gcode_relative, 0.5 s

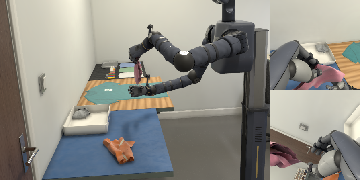R 580 -125 232, -3 95 32, 100 3 0, 26, tips 15 27 124, 21 67 126, 4 68 125, -12 68 121, -27 70 109. L 571 -34 431, 2 -71 -71, -100 -3 0, 0, tips 15 -35 125, 20 -51 126, 4 -49 127, -12 -47 121, -27 -49 109. Base. Camera 556 1844 748, 2 -97 -26, -100 0 -6

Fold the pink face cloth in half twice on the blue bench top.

T1 G91 G1 X-2.1 Y28.7 Z28.9 A14.6 B0.4 C0.1 S25.9
T2 G91 G1 X-0.1 Y0.5 Z20.0
